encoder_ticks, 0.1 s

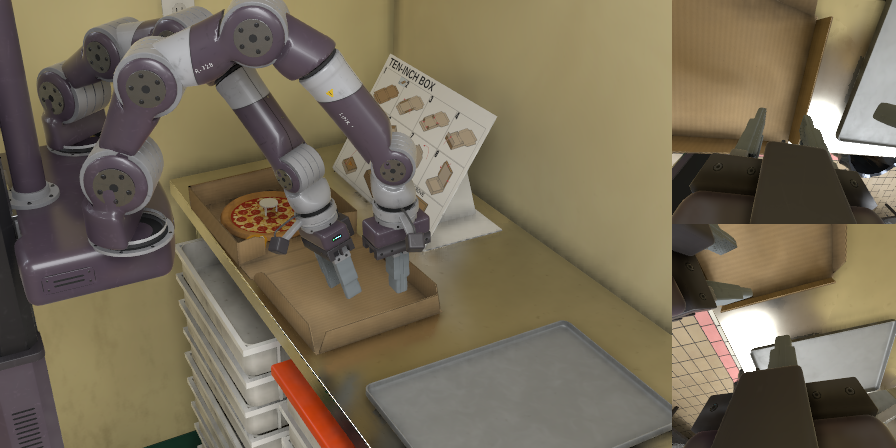R joints 26 23 30 90 6 34 -122, 437 -363 1031, 8 2 -100, 100 1 8, 0. L joints -57 53 10 76 -17 26 76, 389 -261 981, 26 -17 -95, 7 -98 20, 50. Torso joints 810. Base. Camera -143 -1357 1788, 37 79 -49, 90 -43 0
2349,2305,2390,3073,2114,2434,665,0,1403,2649,2157,2908,1859,2342,2916,50,810,0,0,2048

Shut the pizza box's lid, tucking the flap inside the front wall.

2389,2343,2367,3020,2099,2463,612,0,1381,2736,2135,2809,1866,2352,2928,50,810,0,0,2048
